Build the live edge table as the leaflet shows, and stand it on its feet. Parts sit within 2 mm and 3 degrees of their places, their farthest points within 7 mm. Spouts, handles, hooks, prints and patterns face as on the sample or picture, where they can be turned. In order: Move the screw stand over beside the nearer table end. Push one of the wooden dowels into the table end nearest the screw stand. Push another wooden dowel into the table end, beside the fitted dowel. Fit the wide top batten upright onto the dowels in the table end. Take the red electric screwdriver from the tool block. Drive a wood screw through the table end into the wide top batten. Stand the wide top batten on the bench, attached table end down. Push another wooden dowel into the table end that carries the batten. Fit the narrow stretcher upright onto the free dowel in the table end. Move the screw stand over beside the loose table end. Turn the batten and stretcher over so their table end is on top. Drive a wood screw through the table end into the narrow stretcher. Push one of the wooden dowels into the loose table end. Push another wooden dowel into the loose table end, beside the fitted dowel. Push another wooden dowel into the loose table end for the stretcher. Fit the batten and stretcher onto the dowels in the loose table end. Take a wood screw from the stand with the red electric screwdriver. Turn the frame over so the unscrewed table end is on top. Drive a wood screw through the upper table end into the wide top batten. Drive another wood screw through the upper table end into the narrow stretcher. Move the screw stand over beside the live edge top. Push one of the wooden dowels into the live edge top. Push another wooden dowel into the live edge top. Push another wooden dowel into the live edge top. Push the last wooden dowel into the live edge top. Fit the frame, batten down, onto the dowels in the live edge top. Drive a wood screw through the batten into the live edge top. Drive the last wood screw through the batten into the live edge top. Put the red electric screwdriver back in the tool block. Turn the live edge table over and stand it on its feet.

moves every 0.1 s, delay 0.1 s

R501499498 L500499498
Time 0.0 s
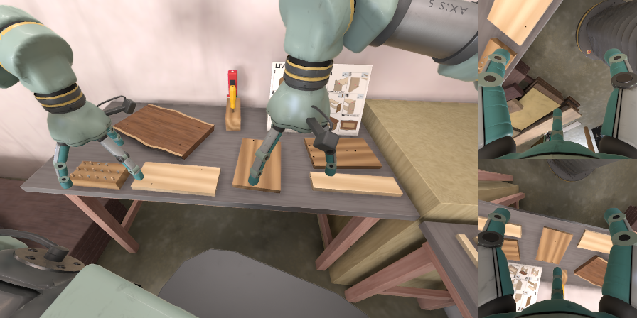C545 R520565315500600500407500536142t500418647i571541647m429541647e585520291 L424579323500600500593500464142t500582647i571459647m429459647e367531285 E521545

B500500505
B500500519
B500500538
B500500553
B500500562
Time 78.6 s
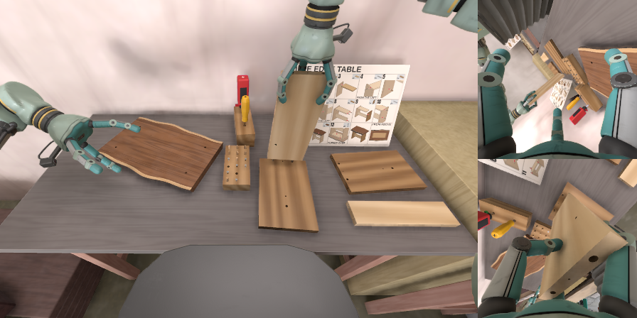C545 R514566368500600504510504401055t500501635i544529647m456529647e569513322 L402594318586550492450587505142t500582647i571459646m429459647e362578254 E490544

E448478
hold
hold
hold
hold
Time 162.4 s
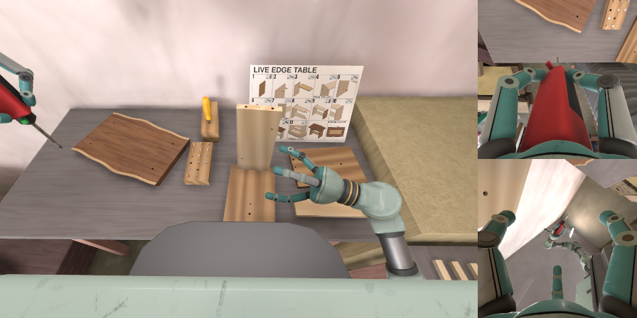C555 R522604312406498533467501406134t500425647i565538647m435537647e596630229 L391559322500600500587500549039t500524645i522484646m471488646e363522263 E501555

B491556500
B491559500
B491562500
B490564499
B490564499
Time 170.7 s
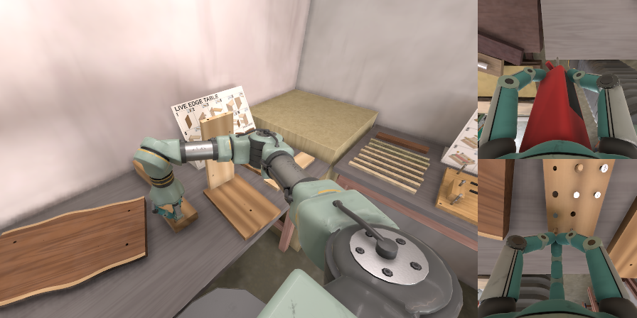C537 R447630345500600500597500524008t500485645i509505645m491505644e516574355 L358566217500600500527500596039t500524645i522484646m471488645e378529152 E456538

hold
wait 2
R501499499
hold
hold
R501499500
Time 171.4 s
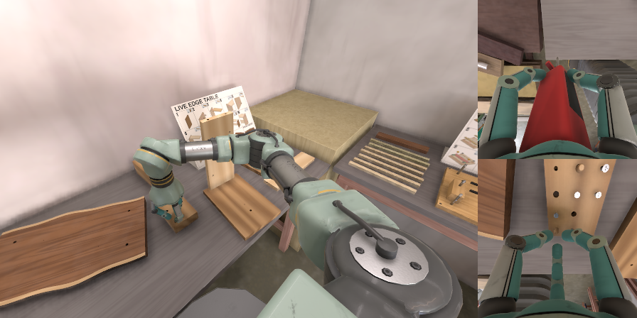C537 R446630344500600500597500524017t500484646i514508646m485508646e516574355 L358566217500600500527500596039t500524645i522484646m471488645e378529152 E456538

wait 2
R501501500
R500502500
R500505500500499500500
R500507501
R500510501
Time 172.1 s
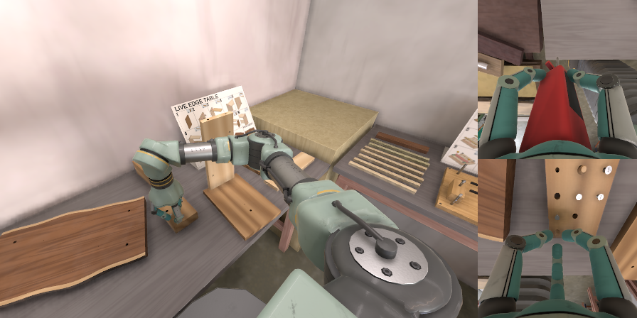C537 R446632345500600500597500525017t500484646i514508646m485508646e515575355 L358566217500600500527500596039t500524645i522484646m471488645e378529152 E456538

R501510500
R501508499
R502505500501500501500
hold
R502500500
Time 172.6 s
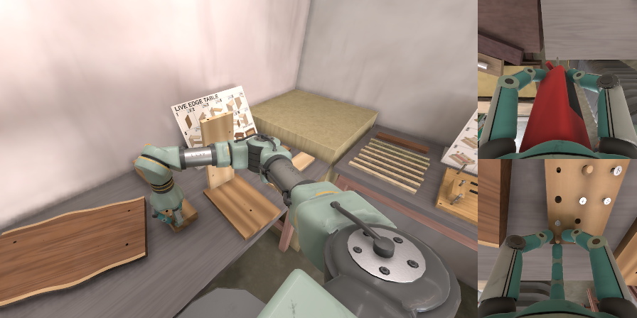C537 R446635345500600500597500525017t500484646i514508646m485508646e516577354 L358566217500600500527500596039t500524645i522484646m471488645e378529152 E456538

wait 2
Rt500505500i496497500m504498500
hold
Rt500505500i496497500m504498500
Rt500505500i495497500m504498500
Rt500505500i495498500m504498500
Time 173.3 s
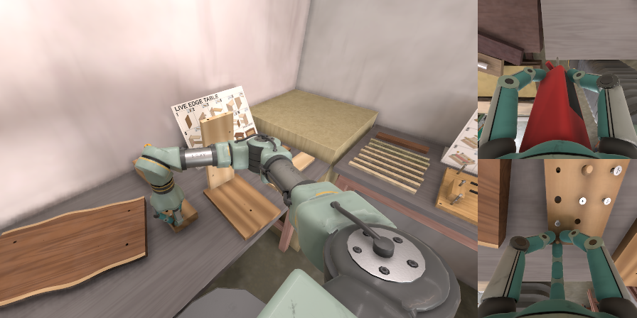C537 R445635345500600500597500525007t500489647i510505647m489506647e516577354 L358566217500600500527500596039t500524645i522484646m471488645e378529152 E456538

Rt500505500i495498500m504497500
Rt500502499i496498498m504498498 Li459523468
Rt500505496i492496494m508495494
Rt500506496i491495494m509495494
hold
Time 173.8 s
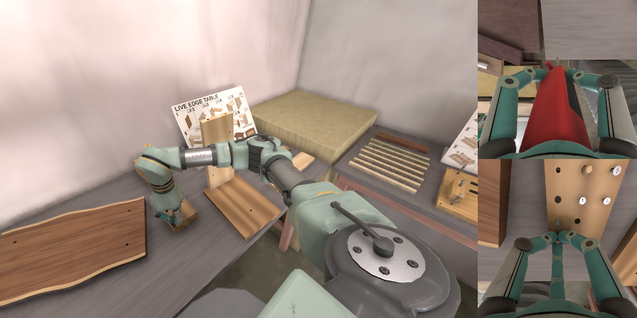C537 R446635345500600500597500525003t500491646i508505646m491505646e516577354 L358566217500600500527500596039t500524645i522484646m471488645e378529152 E456538

Rt500505497i492496495
hold
hold
hold
R502498500
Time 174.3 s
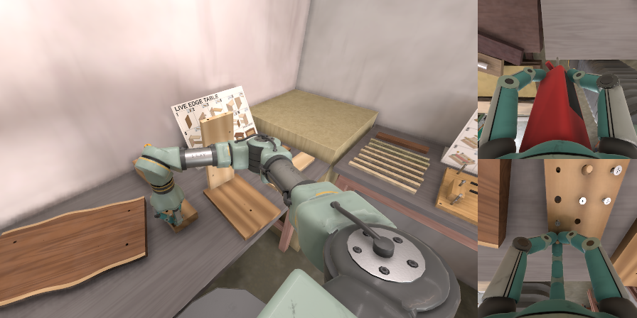C537 R445635345500600500597500525003t500491646i508504646m491505646e516577354 L358566217500600500527500596039t500524645i522484646m471488645e378529152 E456538

R502496500
R501493500
R501490500
R501486500
R503483500
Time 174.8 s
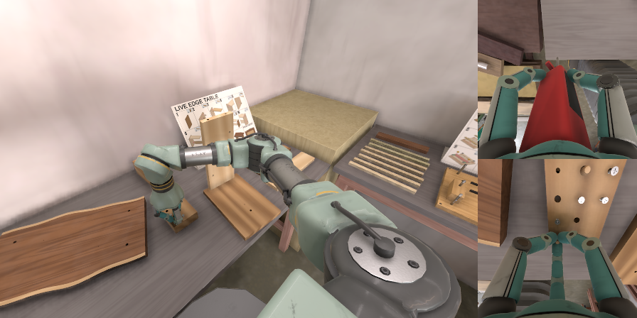C537 R445633345500600500597500525003t500491646i508504646m491505646e516575355 L358566217500600500527500596039t500524645i522484646m471488645e378529152 E456538

R508481501
R515482503
R528485507i493496496e523495505
R541490511
R555496515
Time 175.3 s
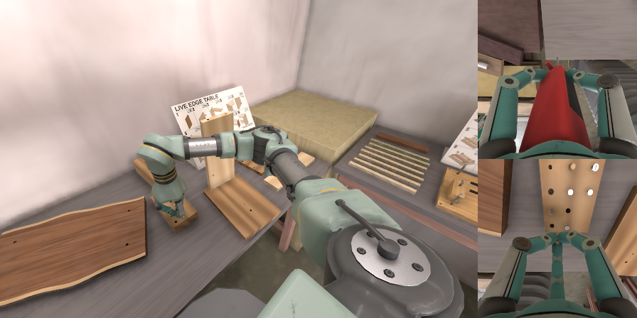C537 R454626347499600501597500525003t500491646i508504646m491505646e524572357 L358566217500600500527500596039t500524645i522484646m471488645e379529152 E456538

R563500517499500499500
R569503518
R570504518
R570504518
R569504518
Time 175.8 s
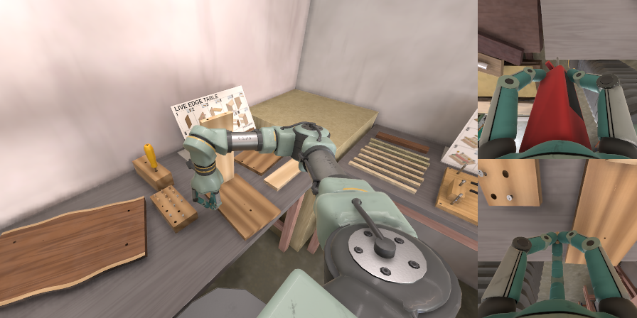C537 R484627355500600500597500525003t500491646i508504646m491505646e555569356 L358566217500600500527500596039t500524645i522484646m471488645e378529152 E456538

R563506516
R555507514
R542508510
R529508507500501500500
R515508504
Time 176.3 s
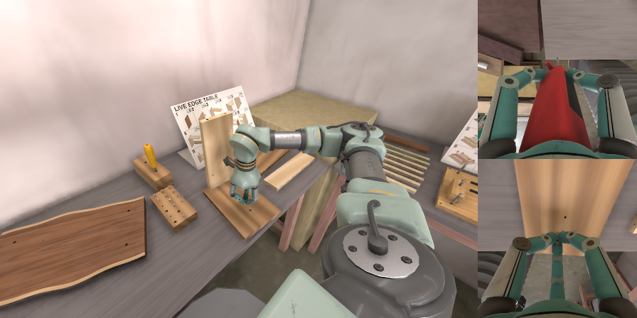C537 R507630361500600500597500525003t500491646i508504646m491505646e576565348 L358566217500600500527500596039t500524645i522484646m471488645e378529153 E456538

R506506501
hold
R501500499
hold
hold
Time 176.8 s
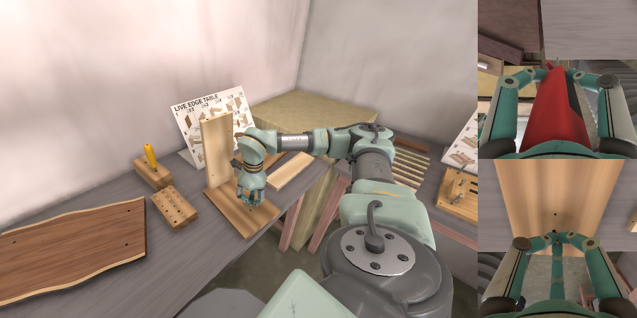C537 R509632362500600500597500524003t500491646i508504646m491505646e577565348 L358566217500600500527500596039t500524645i522484646m471488645e378529153 E456538

R501497498
R500496497
R500496496
R500497495
R500499495
R500500496
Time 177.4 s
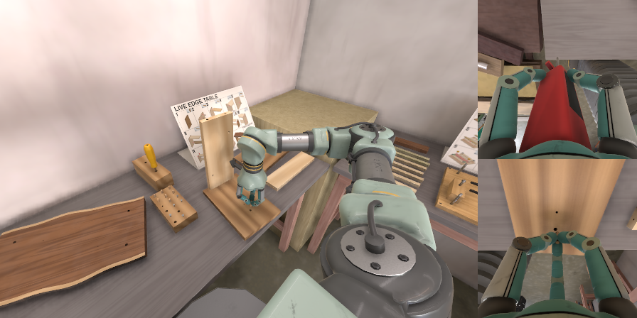C537 R508631360500600500597500524003t500491646i508504646m491505646e577565348 L358566217500600500527500596039t500524645i522484646m471488645e378529153 E456538

R501501497
R501502498
hold
hold
hold
